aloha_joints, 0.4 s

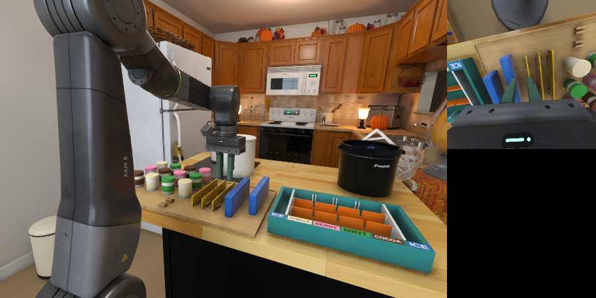R joints -35 15 85 0 80 9, 434 178 117, 1 0 -100, -42 91 0, 22. Torso joints 357. Base. Camera 66 -331 337, 56 80 -22, 82 -57 2
[-0.602, 0.257, 1.487, -0.003, 1.392, 0.164, 0.20, 0.357, 0.000, 0.000, 0.000]

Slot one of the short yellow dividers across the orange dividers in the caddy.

[-0.648, 0.267, 1.520, 0.003, 1.357, 0.107, 0.20, 0.357, 0.000, 0.000, 0.000]
